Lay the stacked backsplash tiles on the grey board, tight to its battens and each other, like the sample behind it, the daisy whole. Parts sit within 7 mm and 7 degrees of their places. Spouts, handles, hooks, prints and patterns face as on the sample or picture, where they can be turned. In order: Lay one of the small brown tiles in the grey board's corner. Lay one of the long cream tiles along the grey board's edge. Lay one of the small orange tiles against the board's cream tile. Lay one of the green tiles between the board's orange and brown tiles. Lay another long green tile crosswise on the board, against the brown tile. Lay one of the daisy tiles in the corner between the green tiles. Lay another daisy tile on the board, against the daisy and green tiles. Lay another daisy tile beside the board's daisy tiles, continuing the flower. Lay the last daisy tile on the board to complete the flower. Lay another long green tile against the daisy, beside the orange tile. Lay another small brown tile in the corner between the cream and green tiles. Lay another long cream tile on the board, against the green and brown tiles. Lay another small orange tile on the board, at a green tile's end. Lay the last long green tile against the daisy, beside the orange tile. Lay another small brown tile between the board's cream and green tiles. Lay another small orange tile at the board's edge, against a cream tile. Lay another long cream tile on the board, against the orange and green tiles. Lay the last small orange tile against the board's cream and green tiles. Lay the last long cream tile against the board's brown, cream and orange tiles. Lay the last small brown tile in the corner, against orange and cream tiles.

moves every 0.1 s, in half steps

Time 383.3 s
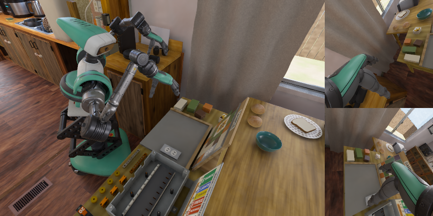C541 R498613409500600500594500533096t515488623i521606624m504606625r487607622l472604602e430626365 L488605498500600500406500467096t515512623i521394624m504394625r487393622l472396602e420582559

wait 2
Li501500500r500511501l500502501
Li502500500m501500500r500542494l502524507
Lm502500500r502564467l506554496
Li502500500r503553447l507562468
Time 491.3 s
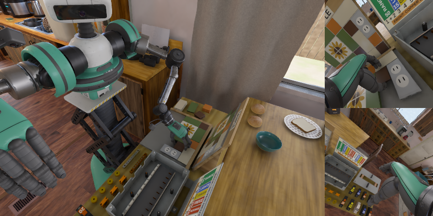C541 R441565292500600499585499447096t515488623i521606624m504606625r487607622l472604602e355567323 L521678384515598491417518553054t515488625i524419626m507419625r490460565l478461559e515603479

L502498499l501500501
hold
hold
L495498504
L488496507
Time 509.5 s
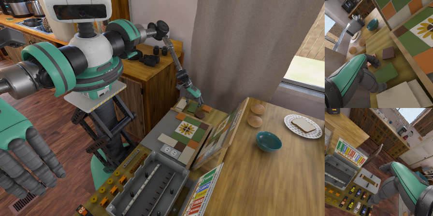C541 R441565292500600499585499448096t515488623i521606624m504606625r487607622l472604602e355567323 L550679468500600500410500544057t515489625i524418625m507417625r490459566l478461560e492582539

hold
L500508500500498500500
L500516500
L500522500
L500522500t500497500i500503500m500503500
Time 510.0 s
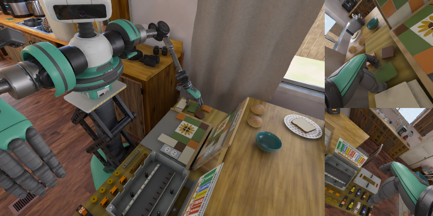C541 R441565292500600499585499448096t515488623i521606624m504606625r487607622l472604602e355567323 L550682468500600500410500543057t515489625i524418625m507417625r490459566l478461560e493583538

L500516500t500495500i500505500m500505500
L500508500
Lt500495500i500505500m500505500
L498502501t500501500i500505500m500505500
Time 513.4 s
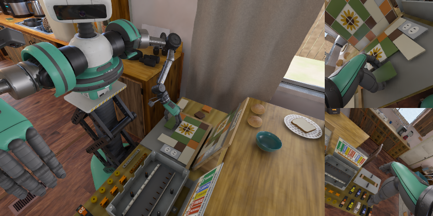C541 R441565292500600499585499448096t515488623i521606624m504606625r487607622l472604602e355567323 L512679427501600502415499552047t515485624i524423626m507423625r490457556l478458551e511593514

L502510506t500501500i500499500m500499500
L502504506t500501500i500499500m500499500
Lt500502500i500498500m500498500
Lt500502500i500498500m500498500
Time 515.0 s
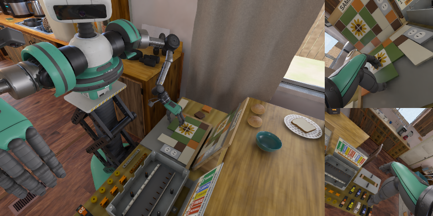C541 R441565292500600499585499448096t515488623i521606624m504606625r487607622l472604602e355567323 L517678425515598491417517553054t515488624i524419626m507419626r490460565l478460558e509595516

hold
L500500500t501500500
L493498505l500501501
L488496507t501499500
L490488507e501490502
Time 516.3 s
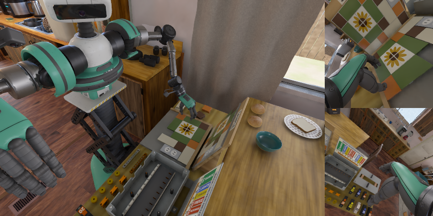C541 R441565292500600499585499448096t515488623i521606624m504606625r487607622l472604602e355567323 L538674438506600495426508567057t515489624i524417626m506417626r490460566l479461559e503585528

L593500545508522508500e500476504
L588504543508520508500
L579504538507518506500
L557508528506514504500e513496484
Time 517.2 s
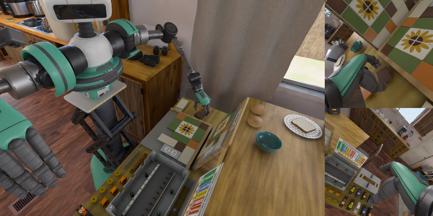C541 R441565292500600499585499448096t515488623i521606624m504606625r487607622l472604602e355567323 L558676448500600500437500578057t515489624i524417626m506417626r490460566l479461559e505581526

hold
L498508501
L498516501500498500500
L498524501
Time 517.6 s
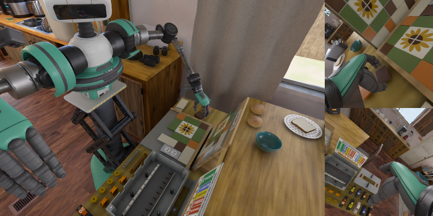C541 R441565292500600499585499448096t515488623i521606624m504606625r487607622l472604602e355567323 L558679448500600500437500577057t515489624i524417626m506417626r490460566l479461559e505582525

L498524501t500497500i500503500m500503500
L500518500t500495500i500505500m500505500
Lt500495500m500505500
L500502500t500495500i500505500m500506500
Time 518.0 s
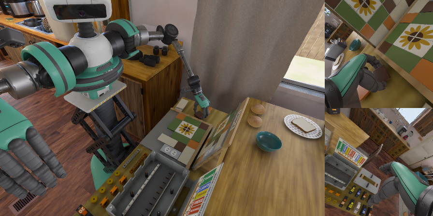C541 R441565292500600499585499448096t515488623i521606624m504606625r487607622l472604602e355567323 L558682448500600500437500577050t515486624i524421626m506421626r490460566l479461559e506583524

Lt500501500i500502500m500502500
Lt500496499m500502499
L501502502t500490499i499504500m500503499r500500497l501499498
Lt501485498i499505499m500505498
L500498500i499506499r500500497l501499497
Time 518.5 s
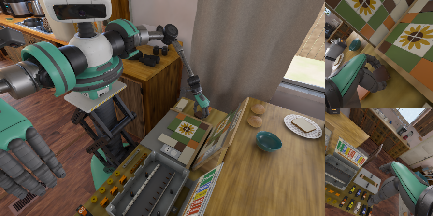C541 R441565292500600499585499448096t515488623i521606624m504606625r487607622l472604602e355567323 L558682448500600500437500577048t515485624i524422626m506422625r490460564l479461558e506583524

L500488500i499507499m500507499r500500497l501500497
L497474497r500500497
L479466487502498499500r500500497l500500498
L456466473501494497500t500487498r500500497l500500498
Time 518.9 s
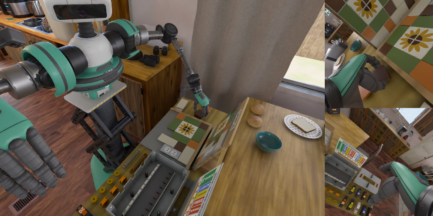C541 R441565292500600499585499448096t515488623i521606624m504606625r487607622l472604602e355567323 L556678447500600501436500577047t515484624i524422625m506422625r490460561l479460555e505582526

L435476458503488497500
L419488447503486497500r500499497l500499498
L410494440503486497500
L406496438503484497500e521516467
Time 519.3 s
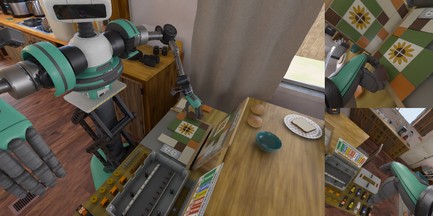C541 R441565292500600499585499447096t515488623i521606624m504606625r487607622l472604602e355567323 L541674437502600503430500571047t515484624i524423625m506422625r490459558l479460553e505584526

L406498436503484497500r499499499l500499499e530516453
L404500436503484497500
L404502438503484497500
L406500438503484497500i500507499r500499499l500499499
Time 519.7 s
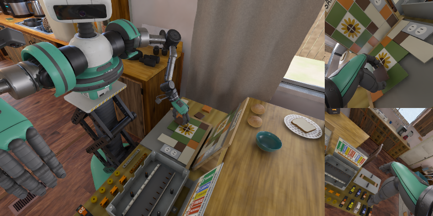C541 R441565292500600499585499447096t515488623i521606624m504606625r487607622l472604602e355567323 L521674424504600505422500562047t515484624i524422625m506422625r490458557l478459552e511590514

L408502441504486498500e527536404
L414504445504488498500
L435508460504490498500
L459508474504492498500
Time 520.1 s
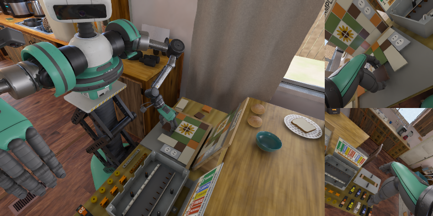C541 R441565292500600499585499448096t515488623i521606624m504606625r487607622l472604602e355567323 L504675413505600508416500555047t515484624i524423625m506422625r490458556l478458551e515597496

L482504488
L495502498500500500500
L501500502
hold
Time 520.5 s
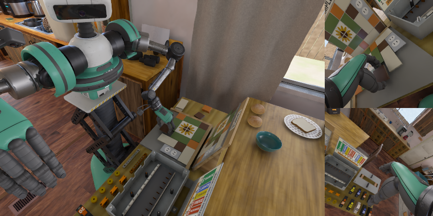C541 R441565292500600499585499448096t515488623i521606624m504606625r487607622l472604602e355567323 L502676412505599509416500554047t515484624i524423625m506422625r490458556l478458551e515599493

hold
hold
L500504500500496500500
L499510498500494500500
L499514498
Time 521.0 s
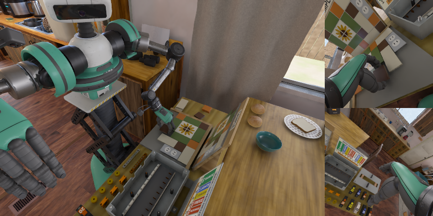C541 R441565292500600499585499447096t515488623i521606624m504606625r487607622l472604602e355567323 L502677412505599509414500552047t515484624i524423625m506422625r490458556l478458551e515600492

L500512500
L499508498
L498504496498500501500
L499506498489500505500
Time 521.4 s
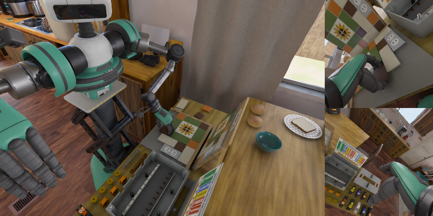C541 R441565292500600499585499448096t515488623i521606624m504606625r487607622l472604602e355567323 L501679411505599509414500551047t515484624i524423625m506422625r490458556l478458551e515601491

L502510504482500510500t501490499i499505500m500505499r500499500
L500508506487500510500t500497500i500502500m500502500r500499500
Lt500501500i500499500m500499500r500501500
Lt500501500i500499500m500499500r500501500
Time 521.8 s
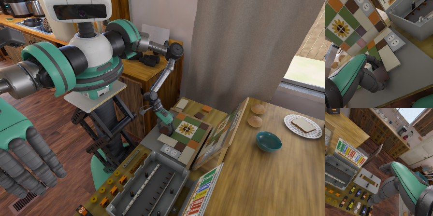C541 R441565292500600499585499448096t515488623i521606624m504606625r487607622l472604602e355567323 L501680411500600500414500551049t515486624i524422626m506422626r490457556l478458551e514601497

Lt500501500i500498500m500498500
Lt500502500i500498500m500498500
Li500498500m500498500
Lt500501500m500498500
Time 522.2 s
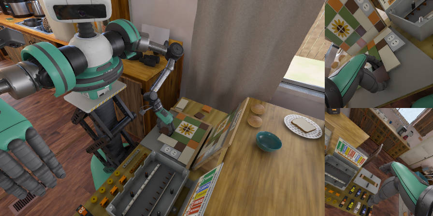C541 R441565292500600499585499448096t515488623i521606624m504606625r487607622l472604602e355567323 L501680411500600500414499551053t515488624i524420626m506420626r490458556l478458551e514601497

L500498500499500498500
L499494503493502488500
L495490504487506479500r500501502l500501501e497504508
L499492503486504478500r500501506l501503503e498504505
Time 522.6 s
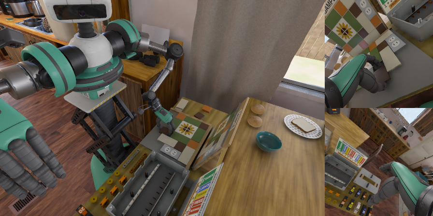C541 R441565292500600499585499448096t515488623i521606624m504606625r487607622l472604602e355567323 L501679411507600496415508553054t515488624i524419626m506419626r490458556l478458551e513602498

L506494498489502483500r500501505l501502506
L515498489494500492500l500501504
L524498485r500500502l500500502
L522498486r500500502l500500502
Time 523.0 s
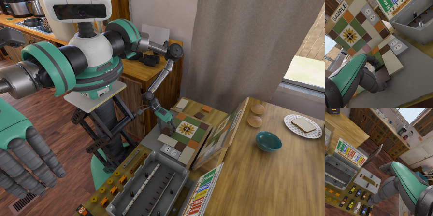C541 R441565292500600499585499448096t515488623i521606624m504606625r487607622l472604602e355567323 L504679410515598491417517553054t515488624i524419626m506419626r490459561l478460556e513602497

L514500492
L507500495r500500502
Lr500500502l500500501
hold
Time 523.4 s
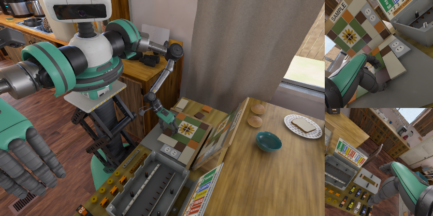C541 R441565292500600499585499448096t515488623i521606624m504606625r487607622l472604602e355567323 L506679408515598491417517553054t515488624i524419626m506419626r490459564l478460558e514602497

Lt500499500
L499500503
L493498505
L488496507
L490488507r500500501l501501501
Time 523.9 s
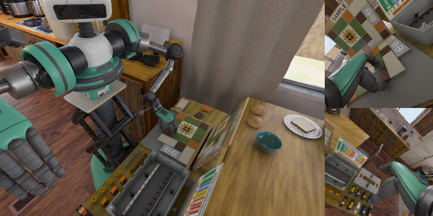C541 R441565292500600499585499448096t515488623i521606624m504606625r487607622l472604602e355567323 L505678409515598491417517553054t515488624i524419626m506419626r490459565l478460558e513602497

L499482507
L517480515
L536484528501502502500t500502500i500498500m500499500e499470539
L557490543502502504500e494460559
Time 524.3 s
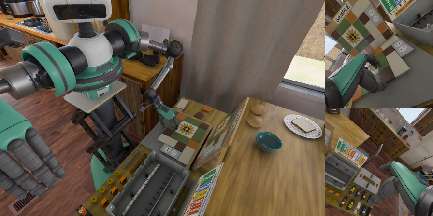C541 R441565292500600499585499448096t515488623i521606624m504606625r487607622l472604602e355567323 L508675412514599491417517553054t515488624i524419626m506419626r490460566l479461559e513599502

L571494555502502506500e487458571
L581498563504500505500m500499500e480460576
L584498566504502505500e474462572
L587498567504502505500e471466564
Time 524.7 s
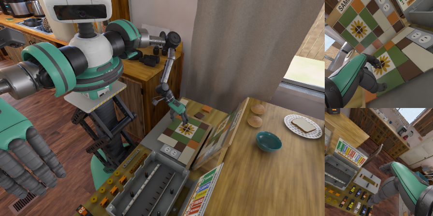C541 R441565292500600499585499447096t515488623i521606624m504606625r487607622l472604602e355567323 L524674425511599493417513554057t515489624i524418626m506417626r490460566l479461559e509590517

L587498567504502505500e471468556
L587500567503502507500
L589500567502502506500
L589500567504500505500
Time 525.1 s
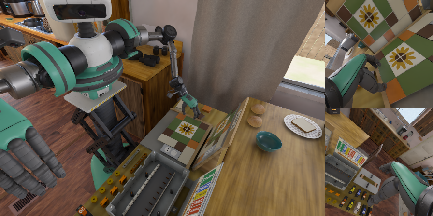C541 R441565292500600499585499448096t515488623i521606624m504606625r487607622l472604602e355567323 L542674439507600495418508556057t515489624i524418626m506417625r490459566l479461559e504585527

L587500567504500505500
L587500567504502505500
L585502568504502505500
L584502565504502505500
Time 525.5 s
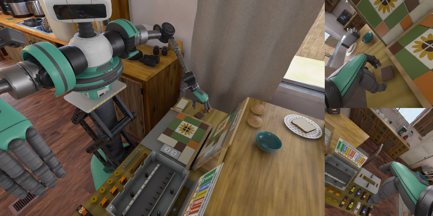C541 R441565292500600499585499448096t515488623i521606624m504606625r487607622l472604602e355567323 L560675453503600498418503557057t515489624i524418626m506417625r490459566l479461559e501582530

L578506561504502505500e511488489
L558508545
L538508529503500501500
L517506515
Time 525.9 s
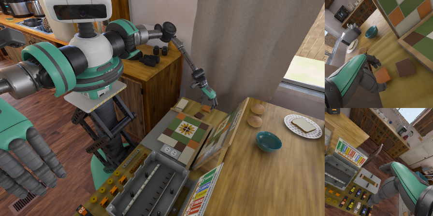C541 R441565292500600499585499448096t515488623i521606624m504606625r487607622l472604602e355567323 L572676463501600500418500558057t515489624i524418626m506417625r490459566l479461559e503581528

hold
L500500500500500500500
hold
hold
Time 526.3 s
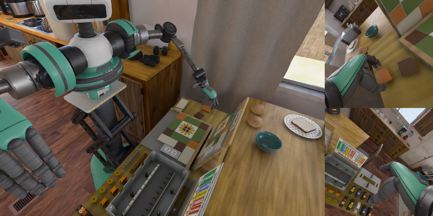C541 R441565292500600499585499448096t515488623i521606624m504606625r487607622l472604602e355567323 L573676463500600500418500558057t515489624i524418626m506417625r490459566l479461559e504581527

hold
L498508501500498500500
L498518501500494500500
L498524501
L499524498t500497500i500503500m500503500
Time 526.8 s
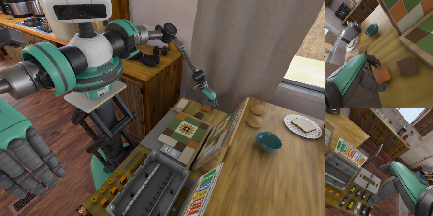C541 R441565292500600499585499448096t515488623i521606624m504606625r487607622l472604602e355567323 L573680463500600500417500556057t515489624i524418626m506417625r490459566l479461559e505582527

L499518498t500495500i500505500m500505500
L500510500t500495500m500505500
Lt500495500i500501500m500505500
Lt500499500i499501500m500501500
